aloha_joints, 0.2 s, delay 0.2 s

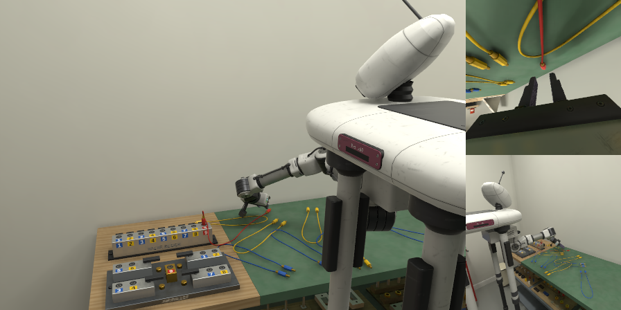R joints 17 97 -119 79 54 -81 -62, 924 60 60, 56 -54 -64, 70 72 0, 26. Torso joints 668. Base. Camera -588 589 774, 93 -24 -29, -26 -96 -2
[0.291, 1.700, -2.082, 1.373, 0.945, -1.409, -1.090, 0.23, 0.668, 0.000, 0.000, 0.000]

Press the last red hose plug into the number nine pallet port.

[0.284, 1.665, -2.095, 1.282, 0.932, -1.367, -1.135, 0.23, 0.667, 0.000, 0.000, 0.000]
